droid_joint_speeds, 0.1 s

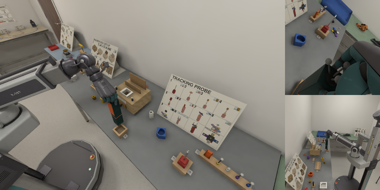R joints 55 103 64 -30 -82 55, 328 -542 267, 0 0 -100, -36 -93 -1, 20, tips 15 17 122, 15 71 123, 7 32 72, -8 28 65, -17 31 57. Torso joints 664. Base. Camera -24 -896 756, 64 32 -70, 40 -92 -6

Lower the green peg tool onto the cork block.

[-0.26, 0.23, 0.082, -0.08, -0.33, 0.10, 0.95, 0.000, 0.000, 0.000, 0.000, 0.000, 0.000, 0.000, 0.000, 0.000, 0.000, 0.000, 0.000, 0.000, 0.000, 0.000, 0.000, 0.000, 0.000, 0.00]
